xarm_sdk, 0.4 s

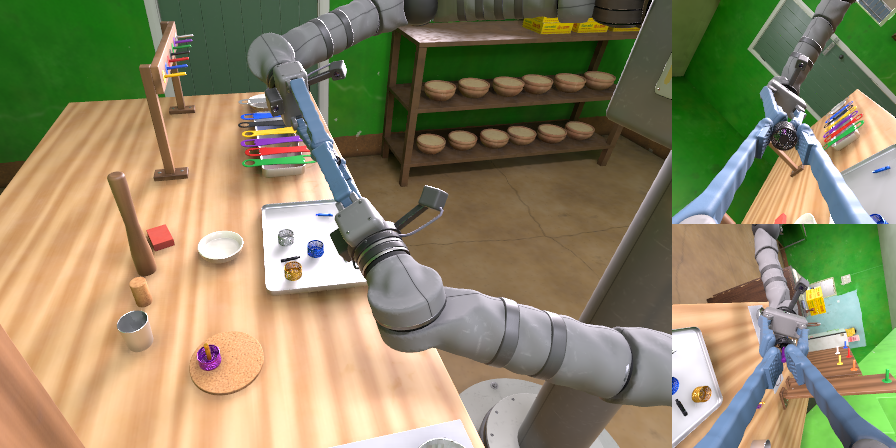R 578 -211 1016, -7 97 -24, 13 25 96, 4. L 574 -176 1008, 7 -97 24, -55 -24 -80, 28. Camera 747 346 1308, -27 -76 -60, -95 32 2
right.set_servo_cartesian([577.7, -210.7, 1016.4, 104.0, -8.0, -178.0])
right.set_gripper_position(28)
left.set_servo_cartesian([574.1, -176.3, 1008.3, -73.4, -33.2, 174.7])
left.set_gripper_position(195)

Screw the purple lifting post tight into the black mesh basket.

right.set_servo_cartesian([578.1, -210.4, 1016.6, 104.2, -11.1, -178.8])
right.set_gripper_position(131)
left.set_servo_cartesian([574.2, -176.8, 1008.4, -74.1, -30.2, 175.8])
left.set_gripper_position(162)
